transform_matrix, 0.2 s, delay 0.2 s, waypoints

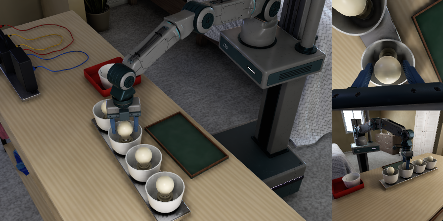R 748 221 111, 2 0 -100, -96 27 -2, 65. Camera 1050 1221 1087, -32 -69 -65, -91 42 0
matrix: -0.275 -0.961 0.019 0.748 -0.962 0.275 -0.001 0.221 -0.004 -0.018 -1.000 0.111; gripper: 0.065

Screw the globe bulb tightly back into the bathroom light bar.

matrix: -0.263 -0.965 0.017 0.746 -0.965 0.263 -0.002 0.221 -0.003 -0.017 -1.000 0.109; gripper: 0.050
